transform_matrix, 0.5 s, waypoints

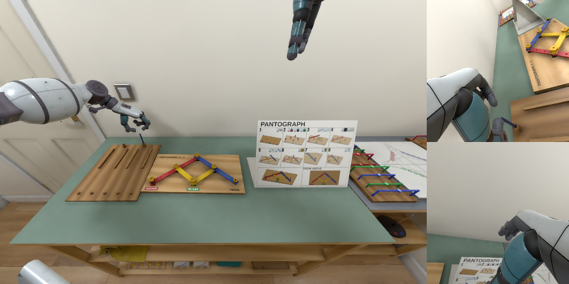R 689 -13 528, 0 0 -100, 99 -11 0, 119, tips 21 -14 152, 30 130 154, 6 130 155. L 675 641 121, 2 -1 -100, -63 77 -2, 14, tips 24 -34 133, 26 -82 135, 9 -55 92. Base. Camera 209 30 572, 72 27 -63, 35 -94 0
right matrix: 0.111 0.994 -0.001 0.689 0.994 -0.111 -0.004 -0.013 -0.004 0.000 -1.000 0.528; gripper: 0.119; thumb: 0.021 -0.014 0.152; index: 0.030 0.130 0.154; middle: 0.006 0.130 0.155
left matrix: -0.773 -0.634 0.017 0.675 -0.634 0.773 -0.012 0.641 -0.006 -0.020 -1.000 0.121; gripper: 0.014; thumb: 0.024 -0.034 0.133; index: 0.026 -0.082 0.135; middle: 0.009 -0.055 0.092
base: 0.000 0.000 0.000

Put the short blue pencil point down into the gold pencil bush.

right matrix: 0.108 0.994 0.000 0.689 0.994 -0.108 -0.003 -0.014 -0.003 0.001 -1.000 0.528
left matrix: -0.776 -0.631 0.012 0.675 -0.631 0.776 0.002 0.646 -0.010 -0.005 -1.000 0.110; thumb: 0.024 -0.033 0.133; middle: 0.009 -0.055 0.093
